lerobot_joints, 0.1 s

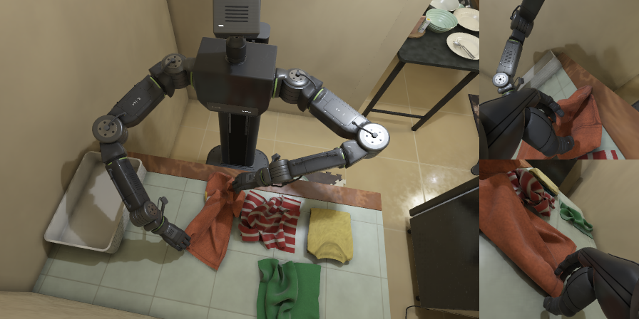R joints 82 37 -106 76 118 -37 -47, 582 -123 888, 1 3 -100, 37 93 3, 37, tips 13 15 104, 18 64 105, 4 64 105, -11 65 102, -23 66 92. L joints 91 58 -105 129 97 -39 -24, 374 85 982, 1 -8 -100, -7 99 -8, 32, tips 13 -17 104, 18 -62 105, 3 -62 105, -10 -62 102, -24 -63 92. Torso joints 757. Base. Camera 750 102 1909, -46 -5 -89, -15 99 2
{"right_j1.pos": 82.0, "right_j2.pos": 37.2, "right_j3.pos": -106.1, "right_j4.pos": 76.0, "right_j5.pos": 118.2, "right_j6.pos": -36.7, "right_j7.pos": -47.1, "right_grip.pos": 45, "right_thumb_x.pos": 12.7, "right_thumb_y.pos": 14.9, "right_thumb_z.pos": 104.2, "right_index_x.pos": 17.8, "right_index_y.pos": 63.8, "right_index_z.pos": 105.1, "right_middle_x.pos": 3.6, "right_middle_y.pos": 64.4, "right_middle_z.pos": 105.1, "right_ring_x.pos": -10.8, "right_ring_y.pos": 64.8, "right_ring_z.pos": 101.8, "right_little_x.pos": -23.3, "right_little_y.pos": 66.4, "right_little_z.pos": 91.5, "left_j1.pos": 91.2, "left_j2.pos": 58.3, "left_j3.pos": -105.1, "left_j4.pos": 128.6, "left_j5.pos": 97.3, "left_j6.pos": -38.9, "left_j7.pos": -23.9, "left_grip.pos": 40, "left_thumb_x.pos": 12.8, "left_thumb_y.pos": -16.7, "left_thumb_z.pos": 104.2, "left_index_x.pos": 17.8, "left_index_y.pos": -61.9, "left_index_z.pos": 105.4, "left_middle_x.pos": 3.4, "left_middle_y.pos": -61.5, "left_middle_z.pos": 105.4, "left_ring_x.pos": -10.5, "left_ring_y.pos": -62.2, "left_ring_z.pos": 102.0, "left_little_x.pos": -23.7, "left_little_y.pos": -63.5, "left_little_z.pos": 92.0, "t1.pos": 757.2, "forward.pos": 0.0, "left.pos": 0.0, "turn_left.pos": 0.0}

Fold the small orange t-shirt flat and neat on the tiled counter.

{"right_j1.pos": 81.1, "right_j2.pos": 36.9, "right_j3.pos": -106.1, "right_j4.pos": 75.5, "right_j5.pos": 118.0, "right_j6.pos": -36.0, "right_j7.pos": -47.1, "right_grip.pos": 46, "right_thumb_x.pos": 12.8, "right_thumb_y.pos": 14.9, "right_thumb_z.pos": 104.3, "right_index_x.pos": 17.8, "right_index_y.pos": 63.9, "right_index_z.pos": 105.1, "right_middle_x.pos": 3.7, "right_middle_y.pos": 64.5, "right_middle_z.pos": 105.1, "right_ring_x.pos": -10.8, "right_ring_y.pos": 65.0, "right_ring_z.pos": 101.8, "right_little_x.pos": -23.3, "right_little_y.pos": 66.6, "right_little_z.pos": 91.5, "left_j1.pos": 91.2, "left_j2.pos": 58.3, "left_j3.pos": -105.1, "left_j4.pos": 128.6, "left_j5.pos": 97.3, "left_j6.pos": -38.9, "left_j7.pos": -23.9, "left_grip.pos": 40, "left_thumb_x.pos": 12.8, "left_thumb_y.pos": -16.8, "left_thumb_z.pos": 104.2, "left_index_x.pos": 17.7, "left_index_y.pos": -61.4, "left_index_z.pos": 105.5, "left_middle_x.pos": 3.5, "left_middle_y.pos": -61.3, "left_middle_z.pos": 105.4, "left_ring_x.pos": -10.4, "left_ring_y.pos": -62.2, "left_ring_z.pos": 101.9, "left_little_x.pos": -23.4, "left_little_y.pos": -63.0, "left_little_z.pos": 92.0, "t1.pos": 757.2, "forward.pos": 0.0, "left.pos": 0.0, "turn_left.pos": 0.0}
